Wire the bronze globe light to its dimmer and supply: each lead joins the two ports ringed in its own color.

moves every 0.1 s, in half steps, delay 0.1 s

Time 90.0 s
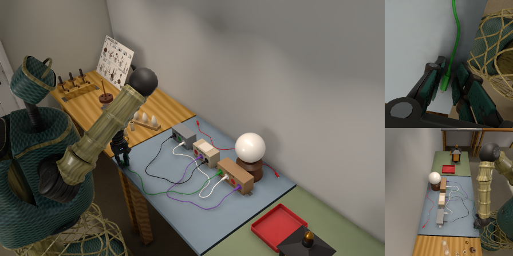C537 R387831610500600500418499443014e442678560

hold
hold
hold
R501492502
R504478502502504499500
R513460506500516500500
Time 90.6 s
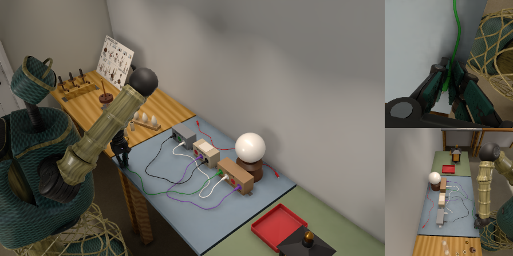C537 R388829610500600500417500444011e442676559

R524448508500528500500e507474452
R532448513500536500500e510476449
R536456512500538500500e507478455
R543466515500538500500
R551476520500540500500
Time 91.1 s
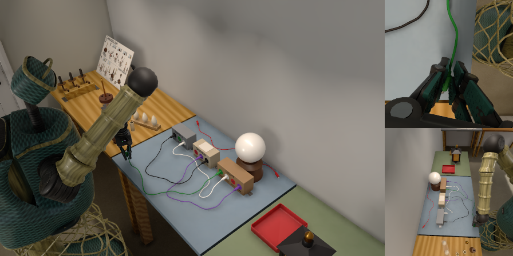C537 R395817613500600500405500469011e443671549

R556486521500540500500
R562490522500538500500e511502481
R562492522500538500500e512504482
R563494524500538500500e507502488
R563494524500540500500e505500492
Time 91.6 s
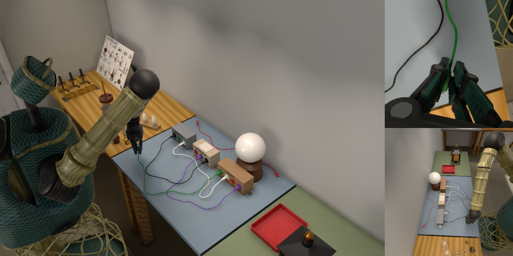C537 R413814619500600500400500508011e446670542

R563492524500540500500e506502494
R562494522501538497500e504502495
R562494522501538497500e503502498
R562494522500538500500
R560496523500538500500
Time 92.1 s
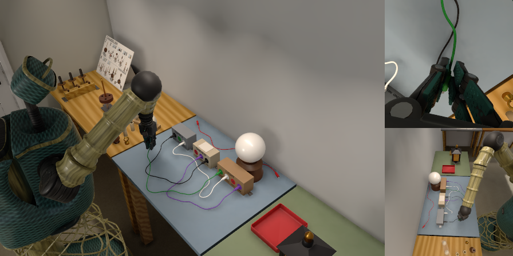C537 R429812626500600500410500543011e448671541

R557504523502538499500
R556512521502540499500
R551520520500540500500e503516519
R547526517500536500500e502518522
R535524513502530499500e501514521
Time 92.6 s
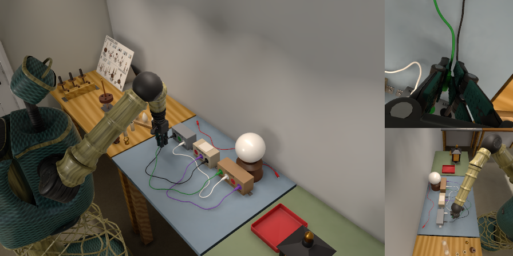C537 R443815631499600500429500570011e449674544

R524518508501522497500
R511510502
hold
R500500500500500500500
hold
R501500502
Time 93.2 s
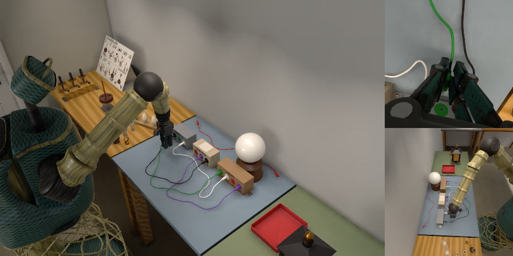C537 R447819632500600500438500579011e449676547

R506502510
R515504519
R522510531
R528512537
R526510533
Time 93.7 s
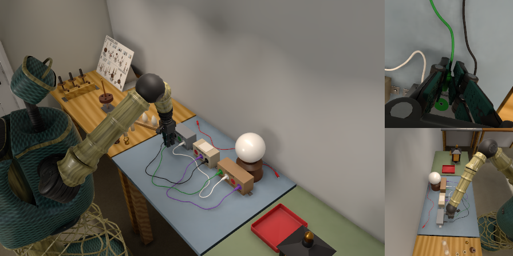C537 R451820637500600500438500579011e450679550

R522504524e512520507
R519500514
R516498511
R515498512
R516500514
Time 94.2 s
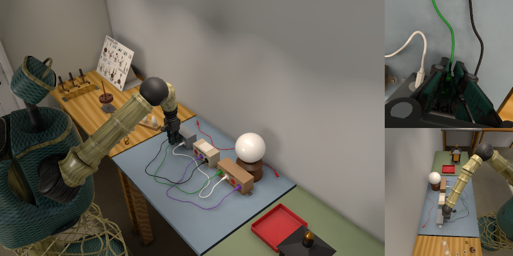C537 R456821642499600500438500579011e452684552

R519498514
R519498514
hold
hold
R505500504
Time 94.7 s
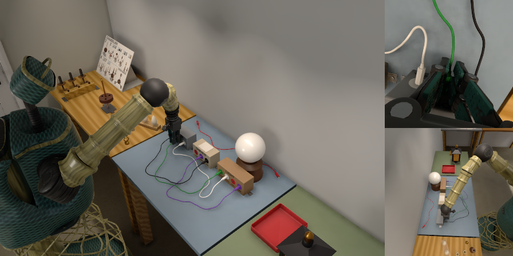C537 R457821644499600499438500579011e453686553

R496500498
hold
R496498498
R496498498
hold
R496498498500500500523
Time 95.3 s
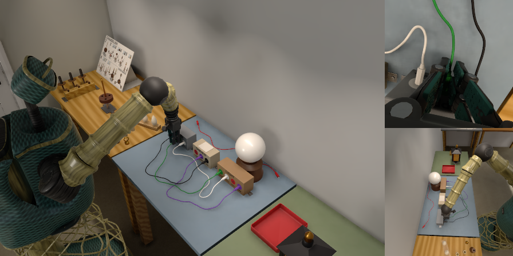C537 R457822643500600500438500579011e452684553

hold
hold
hold
R500498500
R496486498
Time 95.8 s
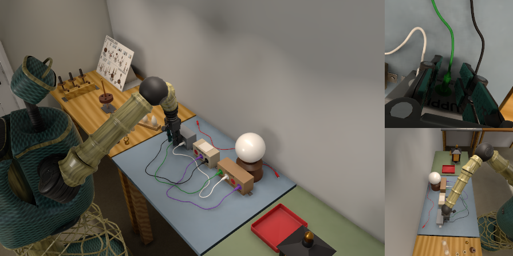C537 R457821643500600500438500579034e452684553

R494470494500498500500e500488481
R491446494500488500500
R491426494500476500500
R496422500500466500500
R504432514498462501500e513496468
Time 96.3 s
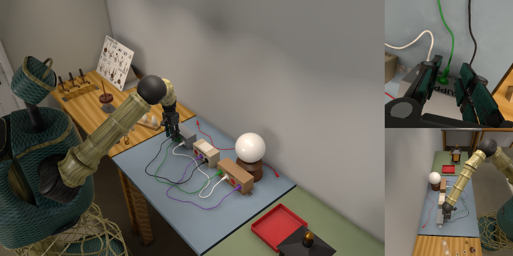C537 R455806642501600501427500568034e451678545

R523460535498460501500e523526495
R540490558498460501500e526548521
R550510575500460500500e524564541
R555516581500462500500e521572551
R558518582500462500500e517576556
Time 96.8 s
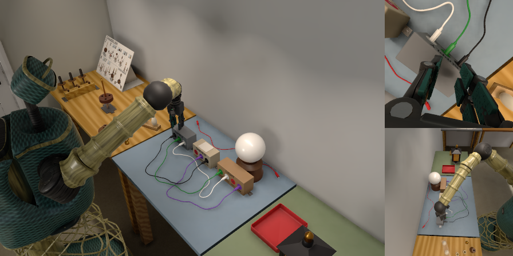C537 R464802655500600500408500540034e456686548

R558518582502460499500e514578558
R558520582502460499500e506578561
R556520583502460499500e498580568
R559524584501462497500e492586572
R558532582501466497500
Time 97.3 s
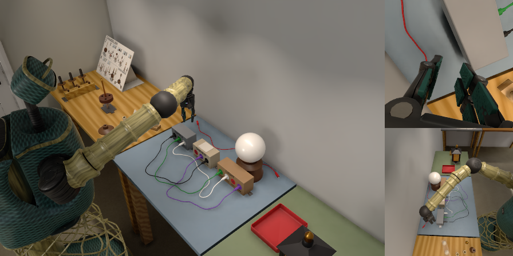C537 R481807680499600499400499501034e458713568

R550548570501476497500
R537560554502488499500
R526552536503496498500
R516534521
R506516510501500497500
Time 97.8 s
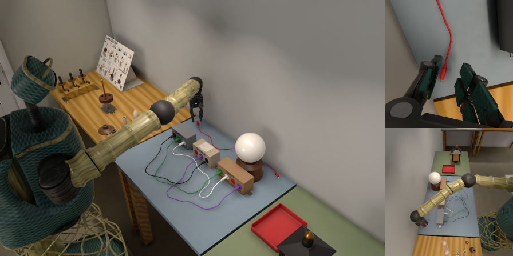C537 R490819692499600500401499489034e453731582

hold
R500500500
hold
hold
hold
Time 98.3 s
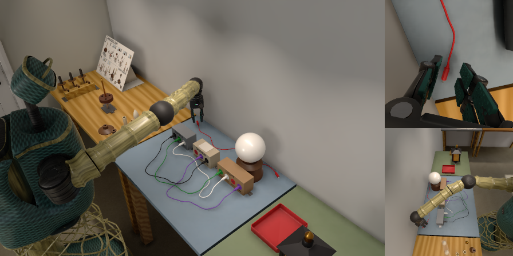C537 R490820693500600500401500489034e453732583

R499510503500500500489
R500520504
R499534506
R499540506
R499538503e501530502
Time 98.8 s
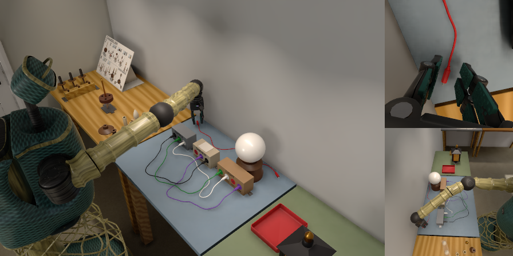C537 R490827694500600500401499489034e452736585

R501526502
R502518499
R500512500
R500506500
R500504500500500500490
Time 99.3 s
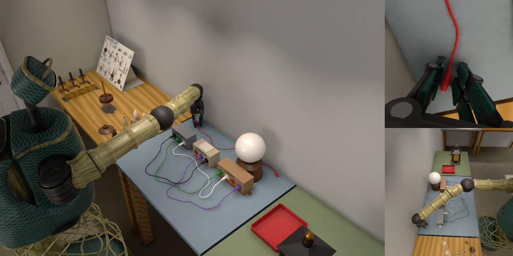C537 R490831694500600500401500489023e452740585

R500504500500500500490
R498504501500500500491
R498504501500500500493
R498502501500500500494
R500502500500500500494
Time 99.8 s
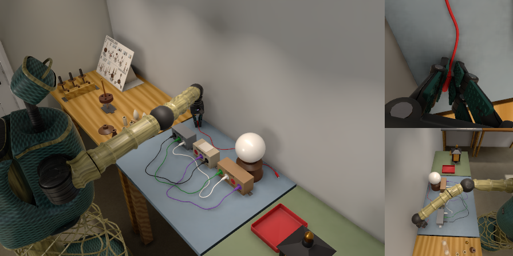C537 R490831694500600500401500489011e452740585

R500502500500500500494
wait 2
R497490499
R494474499
R481446496500506500500
R466424491500512500500
R460406490500514500500e504422473
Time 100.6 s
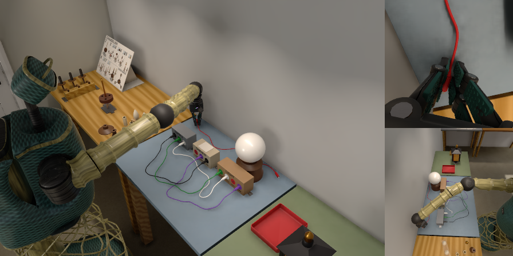C537 R488824693500600500400500492011e453730582

R460398490500516500500
R469392492499516503500
R475388495499516503500
R478388495498516501500e486436485
R480388494500516500500e488440482
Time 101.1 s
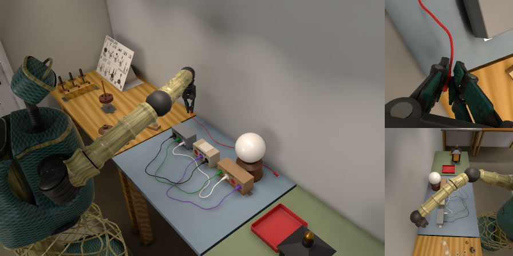C537 R479796691500600500400500507011e451710576

R480390494500514500500
R480390494501514502500
R476388496499516503500
R478388495498516501500e474448493
R478390495500516500500e476452492
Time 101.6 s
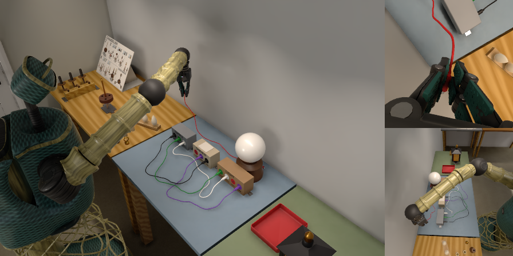C537 R474766690500600500402500521011e445694573

R480392494500514500500e474454493
R480390494498514501500e470458498
R478390495498516501500e468460499
R478392495500516500500
R478392492500514500500
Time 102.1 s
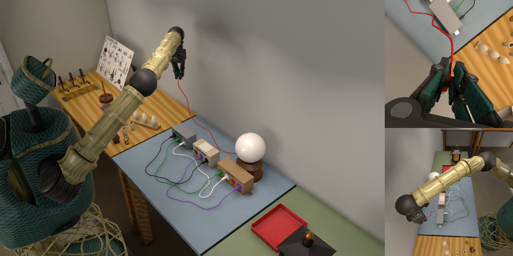C537 R468737688500600500406500535011e437682572

R480398494500514500500
R481410496500514500500
R487436499498510501500e478490510
R493460497
R499484498500502500500
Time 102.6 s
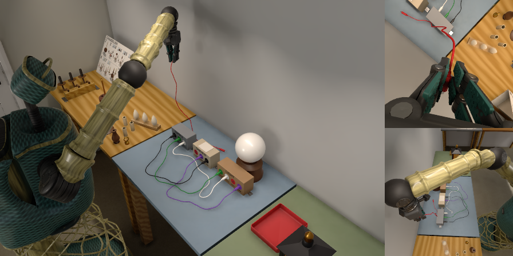C537 R463714687500600500411500545011e429676573

hold
hold
hold
hold
hold
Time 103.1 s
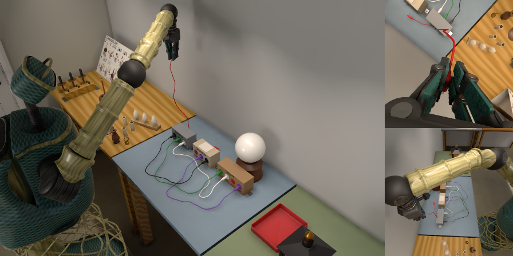C537 R463713687500600500411500545011e429675573

hold
hold
hold
R499508491
R497520481500502500500
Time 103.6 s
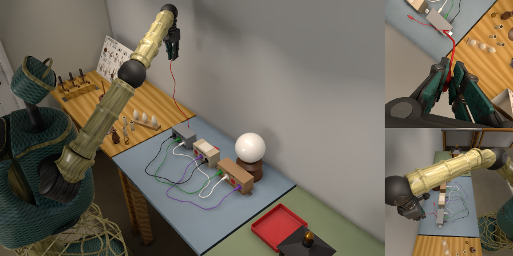C537 R463713687500600500411500545011e430675572

R497538462500506500500
R496554446500508500500
R495566434500508500500e540476417
R494574428499508503500e541482416
R493576426499508503500e535484421
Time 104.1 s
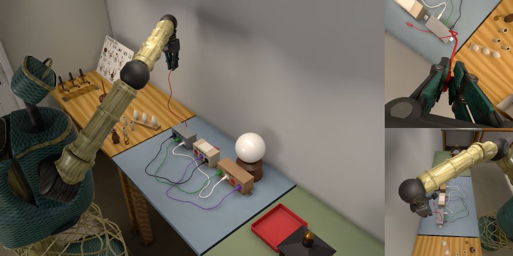C537 R462726674501600500414501550011e438668554

R495576425498510501500e529486427
R493576426500510500500e525490432
R493576426500510500500e524492434
R493576426498510501500
R495576425498508501500
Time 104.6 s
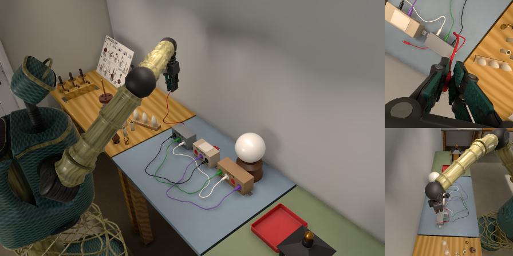C537 R461747654501600500419500558011e445665535

R493576426500508500500
R493576426500510500500e517500446
R495576425498510501500e518506450
R496578427498508501500e516506454
R494576428500508500500e513504458
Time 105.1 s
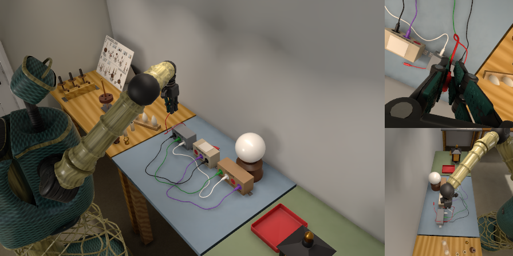C537 R459766635500600500423500564011e448665524

R494576428500510500500e513502461
R498580430500510500500e513508468
R504586436498510501500e515514479
R511592447498510501500e519522493
R519594459500510500500e523526502
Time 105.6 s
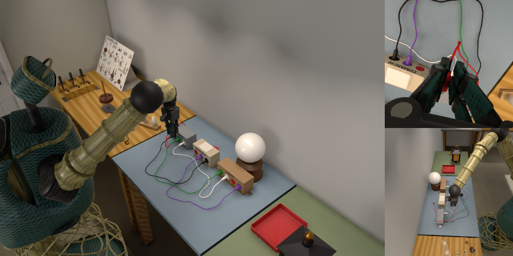C537 R459791615500600500430500571011e453668514

R528594465500510500500e525532510
R533592467499510498500e526536512
R538578466499510498500
R539562468500508500500
R531540475502506499500
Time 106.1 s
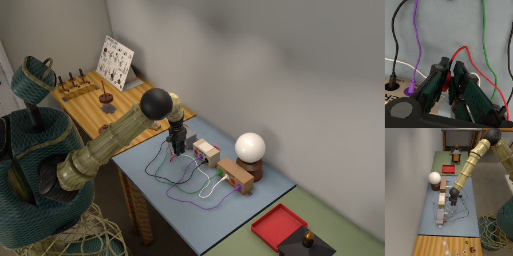C537 R467814606500600500437500577011e460678515

R520526483
R509510492
hold
hold
hold
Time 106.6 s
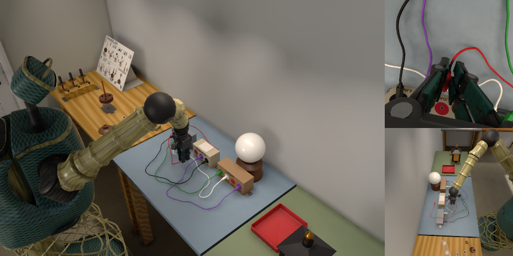C537 R471819602500600500438500579011e461679515

hold
hold
hold
R505502508
R513506520
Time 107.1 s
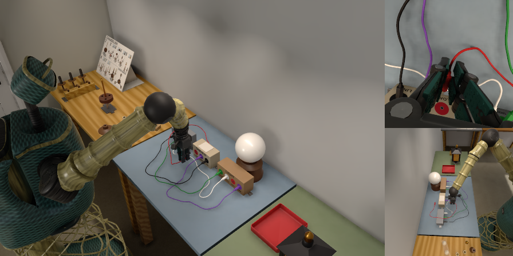C537 R471819602500600500438500579011e461679515

R521510532e514524522
R524514537e515528526
R525510531e511522521
R520504520e506516513
R517498515e504510507
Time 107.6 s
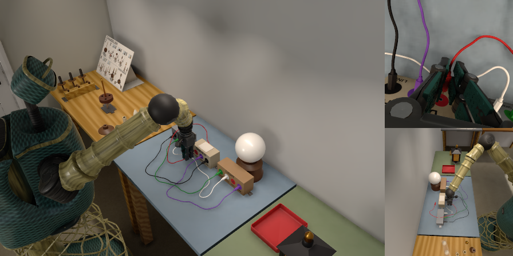C537 R477822610500600500438500579011e464685520

R515498512
R515500512
R516500514
R517500515
R519500514
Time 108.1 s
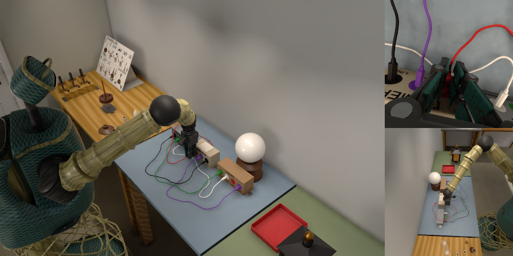C537 R480821613499600500438500579011e465687522

R515500512
hold
hold
R505500504
R496500498
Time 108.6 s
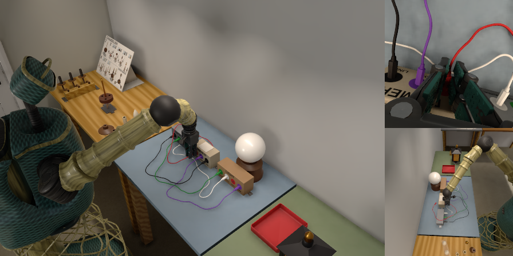C537 R480821613499600499438500579011e465687522

hold
R496500498500500500500
hold
hold
R496498498500500500523
hold
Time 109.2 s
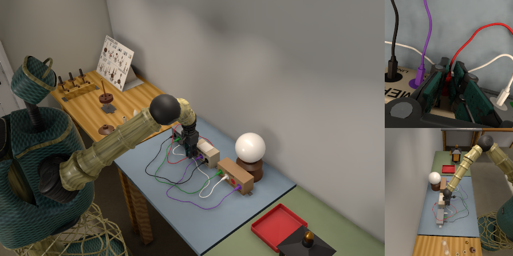C537 R480821613500600500439500579011e465686522

hold
hold
hold
hold
R497494499
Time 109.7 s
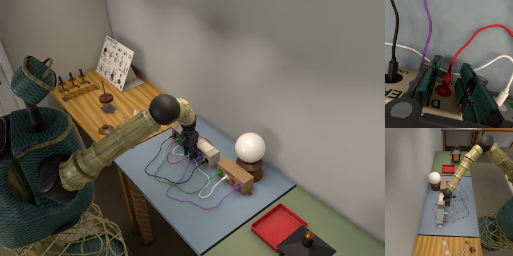C537 R480821612500600500439500579034e465686522

R494482499e498492489
R493464497500508500500e490480485
R494448494500522500500e480466484
R492440495500532500500e472456487
R492442495500536500500e471456492
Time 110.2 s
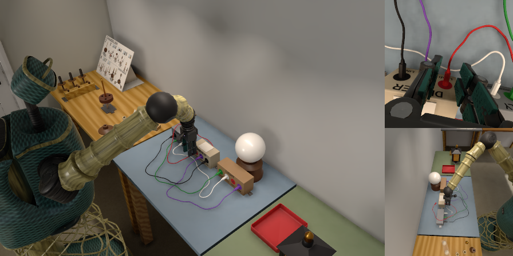C537 R479811611500600500450500587034e461679518

R496448498498538501500e472460497
R501454502498538501500e474466500
R507462507500538500500e477474505
R515468512500540500500
R522476519500540500500
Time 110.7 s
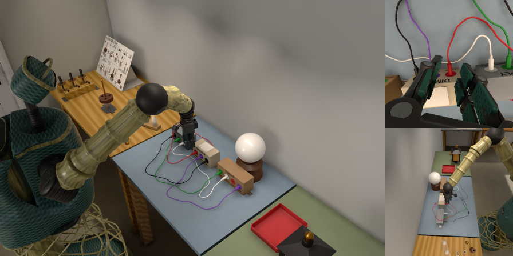C537 R480800612500600500484500599034e454670519

R531484525500538500500
R537492531500538500500
R541498533500538500500e503512534
R542500535500538500500
R544500536500538500500
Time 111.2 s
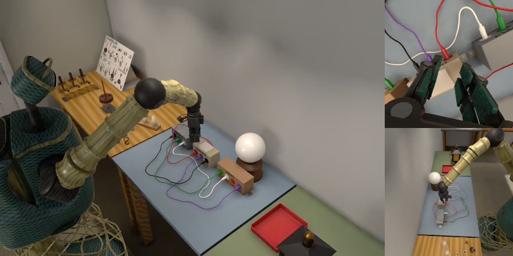C537 R490798620500600499520501598034e453672529

R544498536502538499500
R544500536502538499500
R544500536502538499500
R544500536500538500500e502524539
R541502533500540500500e502524539
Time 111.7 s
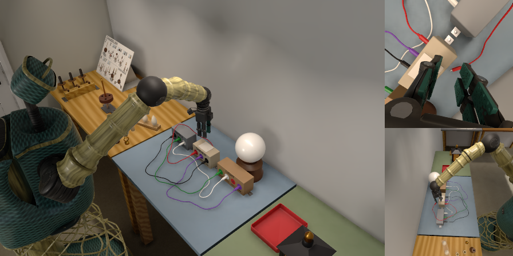C537 R500798629499600500550500587034e453675538

R538506530499540498500e499522539
R533512526501538497500
R527520523502538499500
R521526518502538499500
R515534512500538500500
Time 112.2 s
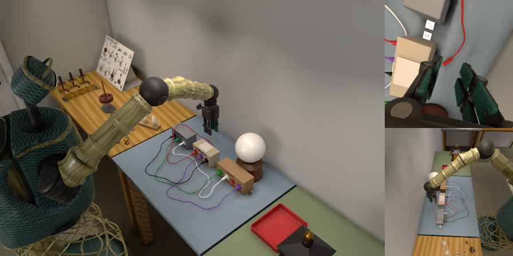C537 R510802637499600500580500560034e453683550

R507542507500538500500
R504548502499538498500
R498552501501538497500e497518525
R497554499502538499500
R499548498500534500500
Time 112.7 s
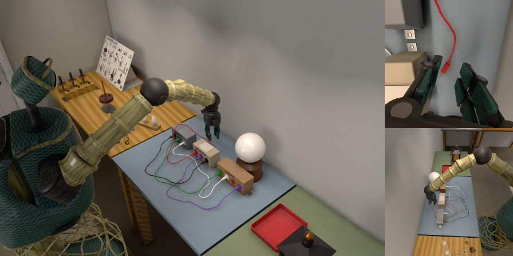C537 R511815638500600500596500528034e452689558

R499536498500526500500
R497522499500516500500
R497510499500508500500
hold
R500498500
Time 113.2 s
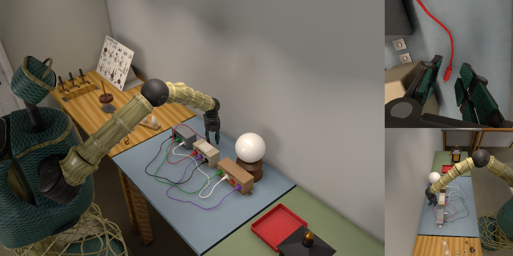C537 R511821637500600500599500514034e452691561

R500498500
R500504500500500500489
R502514499
R502526496
R504536495
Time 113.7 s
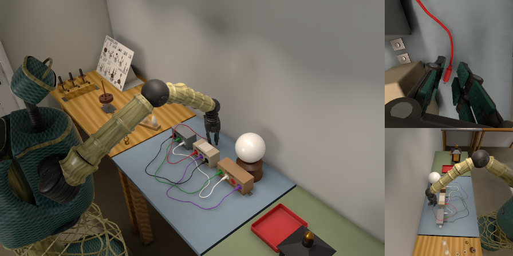C537 R511823637499600500599501514023e452693562

R502538496
R502532499
R500522500e507514500
R500514500e506510498
R500510500e503506498
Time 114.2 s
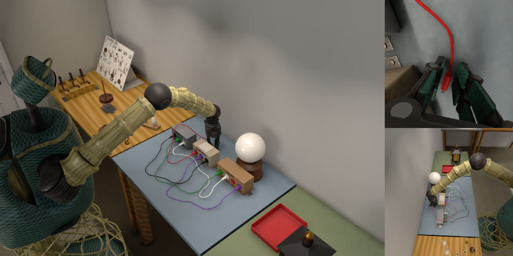C537 R512830637499600500599501514023e454697563

hold
hold
R500504500502500499490
R500504500502500499490
R500504500500500500477
hold
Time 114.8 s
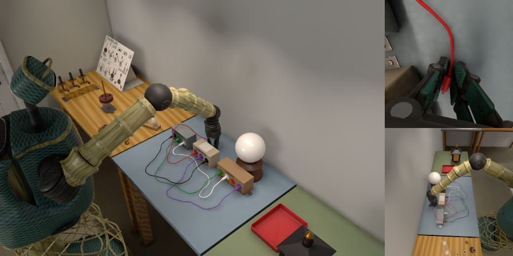C537 R511831637500600500599500514012e454698563

hold
hold
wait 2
R503492498
R508476495
R522454483
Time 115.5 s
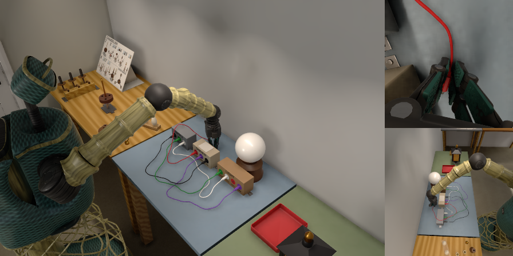C537 R512829636500600500599500514011e454696562

R534434471500498500500
R534418461500492500500e504458450
R524412456500482500500e503452441
R506412458500472500500e495446441
R491416463498466501500e492446443
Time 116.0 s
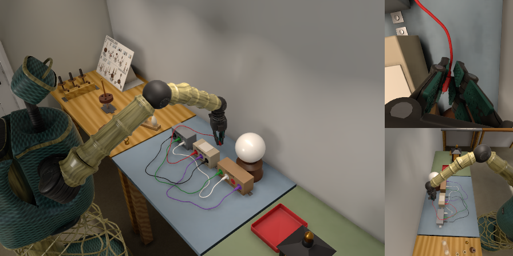C537 R519809626500600501596500527011e454685549

R484420465498464501500e489448443
R484422465498462501500e490452440
R486430459500462500500
R484438453500462500500
R483452447498462501500
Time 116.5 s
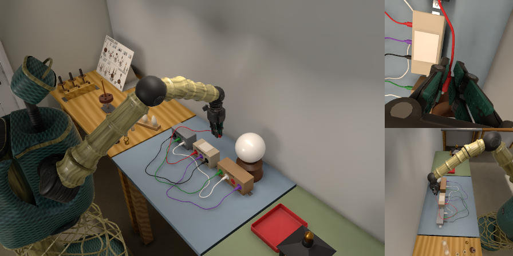C537 R515789616501600501581499558011e451671532

R484462441498462501500
R483472437498464501500e501478423
R483482430498464501500
R483496423498462501500
R483506418500462500500
